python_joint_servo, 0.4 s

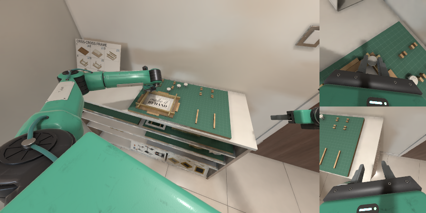R joints 64 59 -58 108 -108 68 14, 655 -286 965, 50 29 -82, 51 -86 0, 52. L joints 72 55 -83 101 -138 91 102, 649 418 858, 34 48 -80, 81 -58 0, 29. Torso joints 587. Base. Camera 124 38 1376, 59 33 -74, 48 -88 0
right.servo_j([1.124, 1.028, -1.020, 1.879, -1.888, 1.191, 0.245])
right.gripper.move(0.052)
left.servo_j([1.252, 0.963, -1.454, 1.760, -2.402, 1.589, 1.776])
left.gripper.move(0.029)
torso.move(0.587)
base.move(0.000, 0.000, 0.000)

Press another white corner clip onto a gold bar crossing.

left.servo_j([1.253, 0.964, -1.454, 1.762, -2.401, 1.590, 1.776])
left.gripper.move(0.052)
